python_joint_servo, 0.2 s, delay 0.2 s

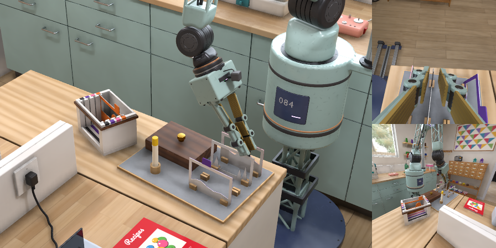R joints 16 36 134 66 37 -164, 568 42 151, 5 56 -83, 100 -9 0, 22. Torso joints 220. Base. Camera 1880 652 1210, -70 -43 -57, -54 84 2
arm.servo_j([0.277, 0.630, 2.343, 1.155, 0.651, -2.858])
arm.gripper.move(0.022)
torso.move(0.220)
base.move(0.000, 0.000, 0.000)

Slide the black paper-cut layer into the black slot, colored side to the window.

arm.servo_j([0.274, 0.632, 2.345, 1.164, 0.642, -2.867])
